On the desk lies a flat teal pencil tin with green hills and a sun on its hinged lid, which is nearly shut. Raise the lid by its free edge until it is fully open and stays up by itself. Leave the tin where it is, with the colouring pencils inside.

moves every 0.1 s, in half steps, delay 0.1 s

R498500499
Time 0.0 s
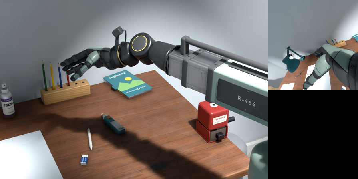C531 R450649532415537461464515592096t515488623i521606624m504606625r487607622e523630509

Rm500498500
Ri498500500m500481499r500489501
R498498499i496500500m500456485r500458494
Ri495500500m502445462r502437467
Rm502459456r503449447
Ri498500500m502482469r502478457
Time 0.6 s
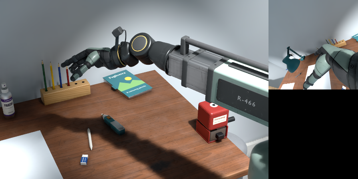C531 R450649532415537461464515592076t515488623i517605624m505553599r488550603e523630509

Rr501496479
Rm500499494r500499493
Ri499500500m500500495r500500495
R502504507505498497500t500503501i500496501
R503510521515494491500t500507501i500493501
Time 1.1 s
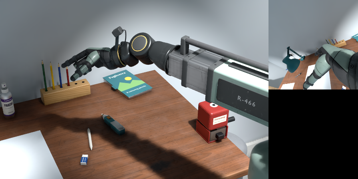C531 R450649532415537461464515592071t515488623i515605624m506543575r490540567e523630509

R510524547533490486500t500510501i500491501
R516536575552486478500t500511500i500490500
R522548602570486472500t500509499i500490496
R525556617584486468500t500509494i500490491
R529562625592490464500t500507493i500494492
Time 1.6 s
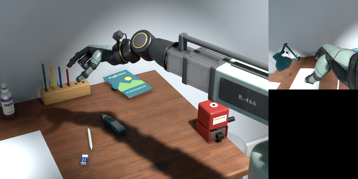C531 R453655542422553467459497591051t515501624i515590624m506543574r490540566e523632517

R529566628597492461500i500496492
R529566628598492457500t500504494
R529568628598492454500t500503498i500498500
R529568631593488447500t500507498i500494500m500500498r500500498
R528570629587484442500t500501500i500499500m501500500r501500500
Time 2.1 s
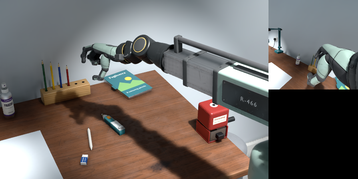C531 R459669569441581506447456572038t516510615i515582614m506543574r490540566e522640529

R528570632578476434500t500503499i500497498m500500499r500500499
R528572632568468427500t500505499i501496498m500500497r500500497
R527572634558458421500t500498498i500503500m500500501r500500501
R527574634549450416500m500500502
R527576634539442415500
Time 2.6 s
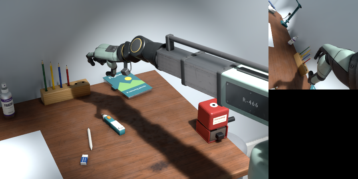C531 R466683596474586543417457535030t515516614i516577613m506543572r490540564e519647547

R528578632530434416500
R529580631525430419500
R529582625521428424500
R528578614519432433500
R525574598517438444500
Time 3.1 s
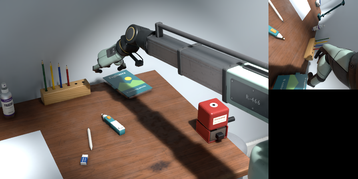C531 R473700625500581559402511484037t516511613i515582614m506544574r490540566e513650578

R522562577516450459500
R515548557513464472500
R509530533510478482500
hold
R501504506
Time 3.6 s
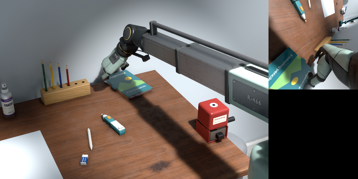C531 R476711639501575566415535460037t516511613i515582614m506544574r490540566e509657597

R500500500501498498500
R498498499
hold
hold
R497510500
R497532503
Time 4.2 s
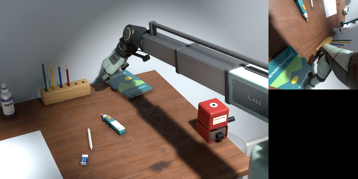C531 R477712640501574567417538459037t516511613i515582614m506544574r490540566e509658597

R499552504
R501564506
R506562505
R508554506
R511544506
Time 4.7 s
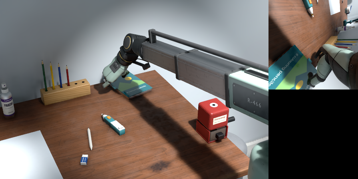C531 R477721641501574567417538459037t516511613i515582614m506544574r490540566e509666599

R511532506
R512520507
R512510507
R513504506
R514502509
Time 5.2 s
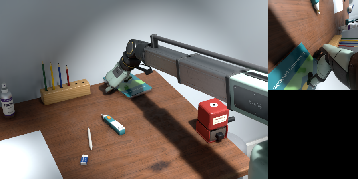C531 R479727642501574567417537459037t516511613i515582613m506544574r490540566e511671600

R511500506
R507494504
R504484501
R502474501
R502458501
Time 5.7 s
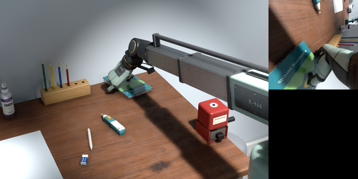C531 R481727644501575567417537459037t516511613i515583614m506544574r490540566e513671601

R506444502
R511430506
R520422511
R529416519
R540414527
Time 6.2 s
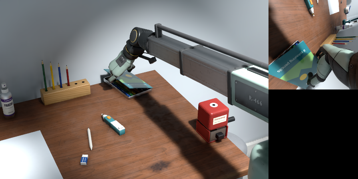C531 R483717645501574567417538459037t516511613i515583614m506544574r490540566e514662602

R549420532
R556426539
R562438544
R567446548
R570460547
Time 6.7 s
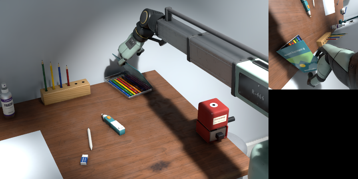C531 R492702651501574567417537459037t516511613i515583614m506544574r490540566e522649608

R571470549
R568480546
R562490544
R555496537
R546502533
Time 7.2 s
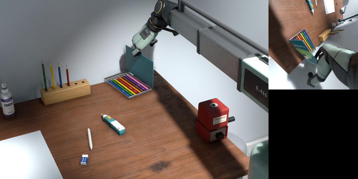C531 R507696662501574567417537459037t516511613i515583614m506544574r490540566e534644617

R536504525
R529504519
R518502510
R509500505
hold
